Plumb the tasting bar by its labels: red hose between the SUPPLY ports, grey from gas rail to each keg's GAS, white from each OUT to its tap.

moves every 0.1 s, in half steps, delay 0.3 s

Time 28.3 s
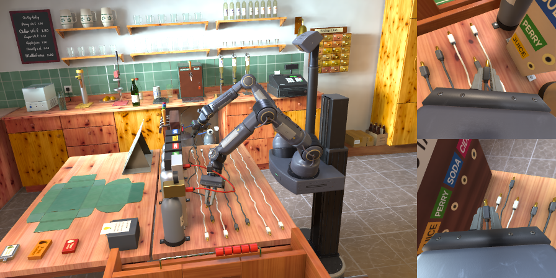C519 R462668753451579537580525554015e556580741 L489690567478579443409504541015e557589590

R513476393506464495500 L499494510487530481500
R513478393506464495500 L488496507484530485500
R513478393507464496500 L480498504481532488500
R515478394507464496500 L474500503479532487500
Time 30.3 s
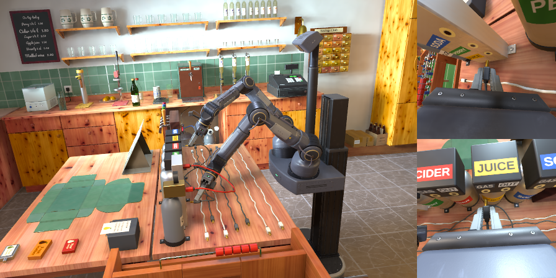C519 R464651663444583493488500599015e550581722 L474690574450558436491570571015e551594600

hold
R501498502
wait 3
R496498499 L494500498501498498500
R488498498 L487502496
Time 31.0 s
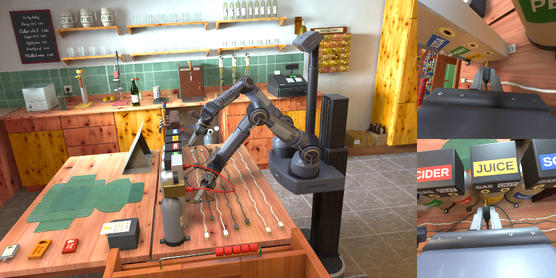C519 R464651664444582493488500599015e550581722 L474690574450558436492571570015e551594600

R482498499 L483502495499498498500
R480498498500498500500 L480500496
R478498498 L476498497500500500500
R473498498499500502500 L472498496501502502500
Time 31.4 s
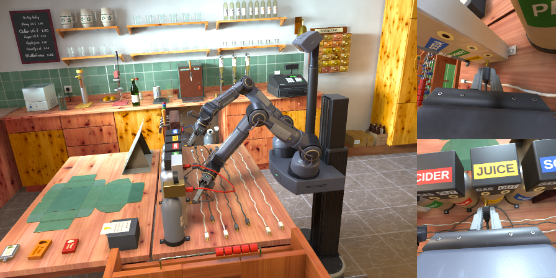C519 R462651663444583493488500599015e549582721 L472690573451559435492570570015e550595600

R467498499499500504500 L468498497499504504500
R461500499500500506500 L462498495498504506500e485524494
R461502499500500508500 L461498497
R458502500 L459498496500506506500
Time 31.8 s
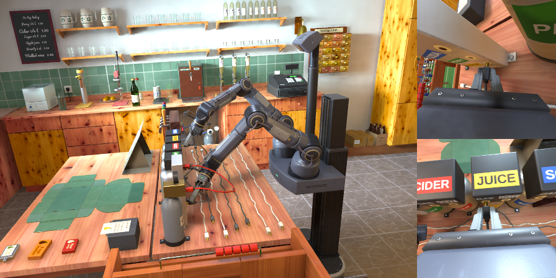C519 R457651663444583493488500599015e546584720 L467690572451559436492570571015e548597600

R465502500 L464498495
hold
hold
R468502501 L468498497
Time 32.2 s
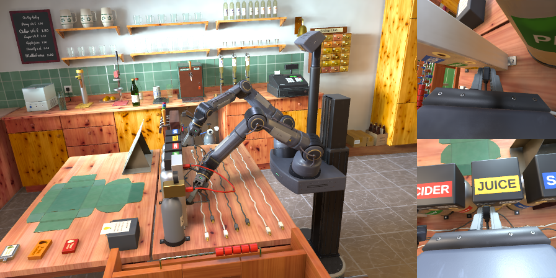C519 R455651663444582493487500599015e543587718 L465690572451559435492571570015e546601600

R484500499499500504500 L482498497499504502500
R500500500499500502500 L498498499500500500500
R506498500500500500500 L504498499
R510498501501500498500 L508496500501500498500
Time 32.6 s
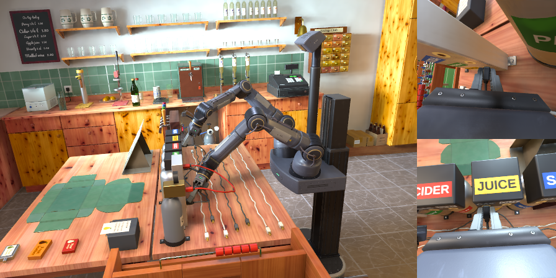C519 R455651663444582493488500599015e543587718 L465690572451559435492571570015e546601600

R510498501
hold
hold
hold
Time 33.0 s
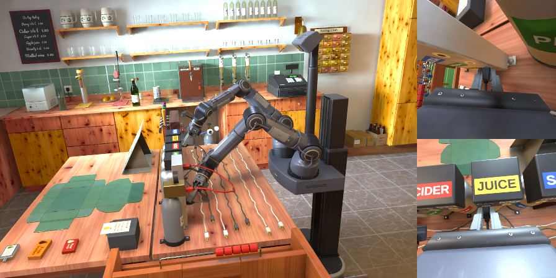C519 R455651663444583493488500599015e544585719 L465690572452559435492570571015e547599600

R504496501500500500500 B500500500
L508498500498498499500
hold
hold
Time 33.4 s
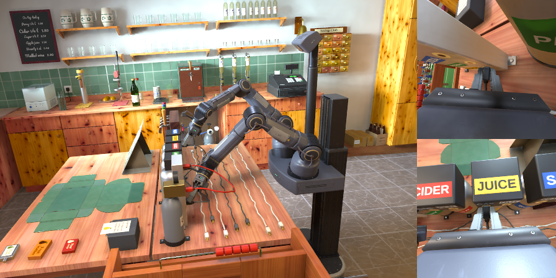C519 R455651663444582493488500599015e545585719 L465690572452559436492570571015e547598600

R504498501
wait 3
R504498501500500500510 L508498500500500500510
hold
L508496500501498498500
L506496502
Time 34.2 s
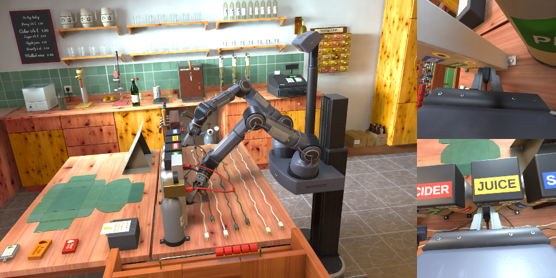C519 R455651663444583493488500599015e545585719 L465690572452559435492571570015e547599600

hold
hold
hold
R506494500 L503496503
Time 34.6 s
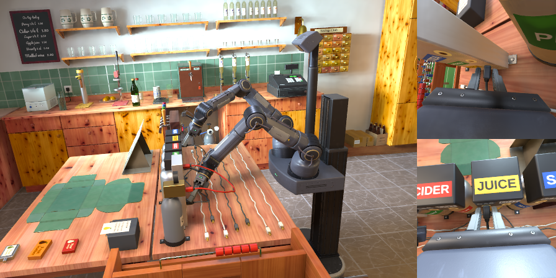C519 R455651663444583493488500599025e544585719 L466690572453559435492571570025e547598600

R515488500501500498500 L510490509
R523480507 L518482518501498502500
R529472515500504500500 L524476524503496503500
R537474530499508502500 L529474523505490504500
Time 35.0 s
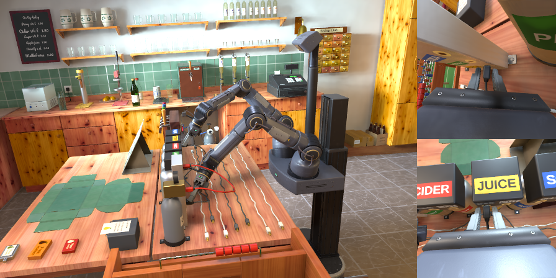C519 R455651663444583493488500599025e545585719 L466690572453559435492571570025e547598600

R545480545499514502500 L534476518511482505500
R550494565499520502500 L538482511515474506500
R552506578499524502500 L540486506518470510500
R545516586500528500500 L539488501520468510500
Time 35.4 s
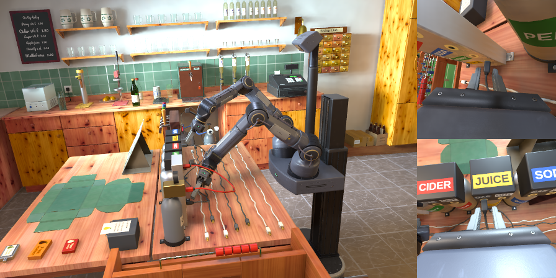C519 R461646666444583495490500600025e550581722 L470686577454560435488569572025e550594601

R536524590500530500500 L540490499520468510500
R519530591502530501500 L540490499520468510500
R504536591502532501500 L539490501520468510500
R497540595500534500500 L538490499519468512500
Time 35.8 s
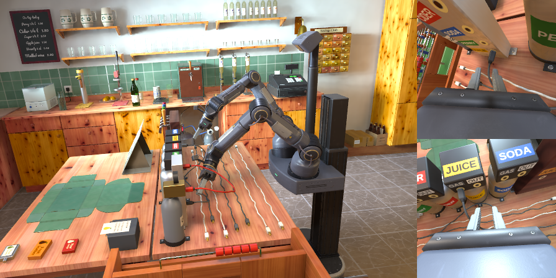C519 R471647681443582504507500600025e560574728 L478683578464566434468558575025e554590600

R492544598500534500500e485512514 L535494496519468512500
R490542595500534500500 L529500492517468513500
R490544597500534500500 L522504488516466515500
R491540593500534500500 L516508482514468515500
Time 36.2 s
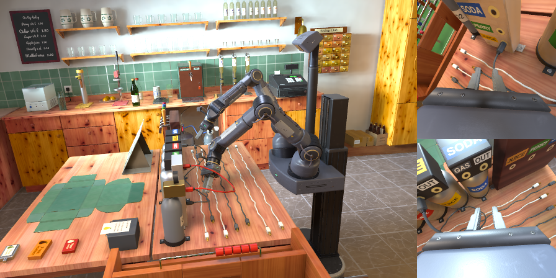C519 R473655701445582517531500595025e563573731 L486681578473573437447544573025e558586597

R492542596500534500500 L511512478514468517500
R493542594500534500500 L509516476511468518500
R491542593500534500500 L509516476511468518500
R492542591502534501500 L509516478511468518500
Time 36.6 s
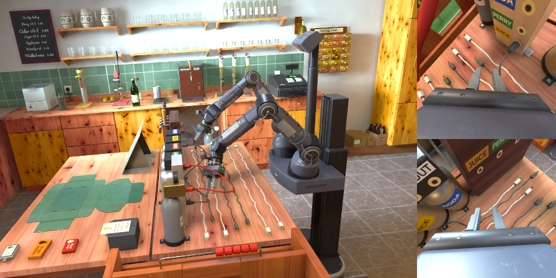C519 R470664721451582530553500585025e559575734 L491682576480578440427529562025e560585595

R493542594502534501500 L507516477511468520500
R492540591500534500500 L506516479509468519500e495510488
R491538593500534500500 L508516479504468520500e492510491
R491538593500534500500e462546522 L508516481504468522500
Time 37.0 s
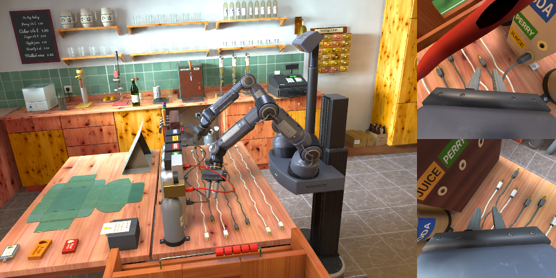C519 R468674741461582542573500569025e553580735 L492685570484580443411513544025e560586593

R490540595500534500500e462552524 L506516481504468522500
R489538593499534502500e462556522 L506516481502468521500
R489536593501534502500e461560520 L506518481502466521500
R491534585502532501500e463562520 L506516485503470520500
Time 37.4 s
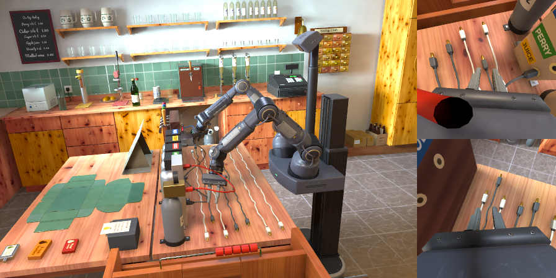C519 R466682761473582550588500548025e546588738 L493689566485581443402497522025e558587591

R492532575500530500500 L506514485503474520500
R494522557500522500500 L506510487502480515500
R497514539502514501500 L505506491502486509500
R500506521 L501502496501492504500
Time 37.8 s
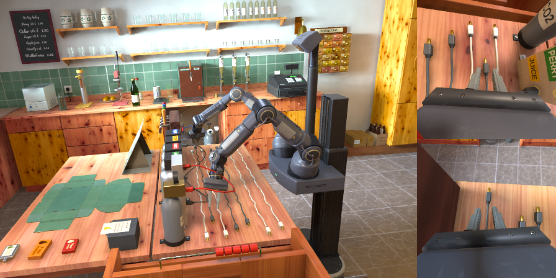C519 R463691781486582556597500525025e538600743 L494693562486580441402482498025e556589592

R502500507499502502500
L502498499
R501496498500500500500 L502498499
R501498498
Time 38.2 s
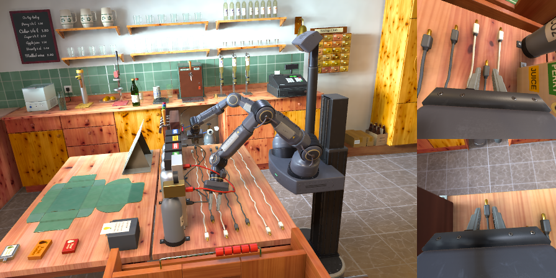C519 R462695790493582557599500513025e535608746 L495695561487579440404474487025e555590592

hold
R502504501 L501504498
R501512504 L499512496
R502522509 L496520493
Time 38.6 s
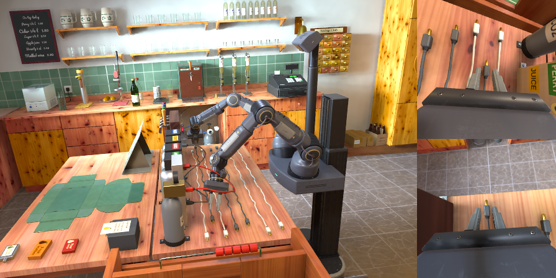C519 R462695790493582557599500513025e535609746 L495695561487579440404474487025e555590592

R500528513 L494526492
R501530511 L496526493500502500500
R501528504 L497522497
R502520501 L498518499
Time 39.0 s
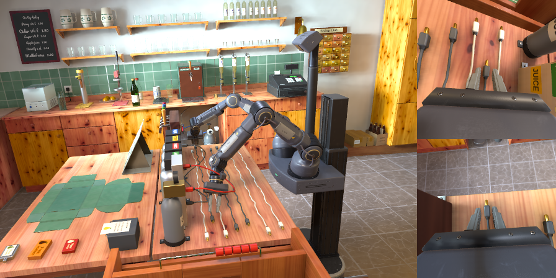C519 R462698791493582557599500513025e534610746 L494697560487579440404474487025e554592592

R502514499 L498514499
R502506499 L499508498
hold
R501498498
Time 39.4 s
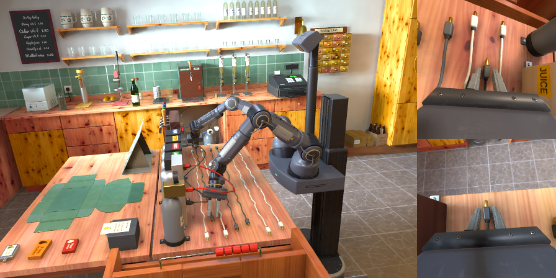C519 R462704793493582557599500513025e532615747 L493702559486579441404474488025e551595592

hold
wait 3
R503496497
hold
hold
